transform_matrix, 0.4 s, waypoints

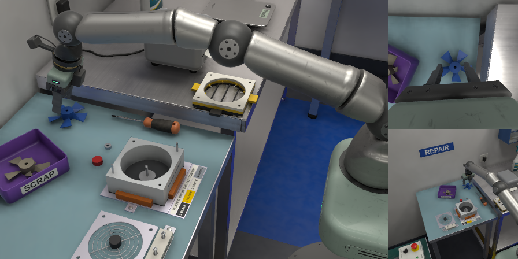R 822 82 853, 27 3 -96, 11 -99 0, 53. Base. Camera 191 894 1586, 24 -72 -65, -95 -32 0
matrix: 0.955 0.110 0.275 0.822 0.107 -0.994 0.027 0.082 0.276 0.003 -0.961 0.853; gripper: 0.053
base: 0.000 0.000 0.000

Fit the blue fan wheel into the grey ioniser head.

matrix: 0.961 0.101 0.257 0.814 0.097 -0.995 0.027 0.078 0.258 -0.001 -0.966 0.853
